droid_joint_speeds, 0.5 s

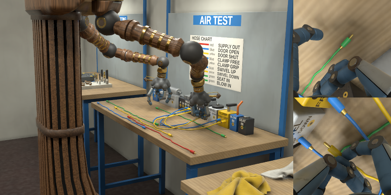R joints 54 75 -115 103 59 -60 -119, 672 -238 41, 21 8 -97, -98 1 -21, 0, tips 0 35 115, 11 1 157, 0 -7 139, -11 1 157. L joints 47 64 -102 100 57 -92 -30, 639 228 57, -1 17 -98, -5 98 17, 0, tips 0 -36 114, 65 0 179, 0 7 137, -65 0 179. Torso joints 465. Base. Camera -643 -2087 628, 45 87 -20, 89 -46 0

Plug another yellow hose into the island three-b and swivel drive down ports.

[-0.05, 0.00, 0.02, -0.09, 0.08, 0.00, -0.06, 1.00, 0.000, -0.001, 0.002, 0.005, 0.000, 0.004, 0.000, 0.003, 0.004, -0.005, 0.000, 0.004, 0.00, 0.00, 0.00, 0.00, 0.00, 0.00, 0.00, 1.00, 0.000, 0.000, 0.000, 0.000, 0.000, 0.000, 0.000, 0.000, 0.000, 0.000, 0.000, 0.000, 0.000, 0.000, 0.000, 0.000]
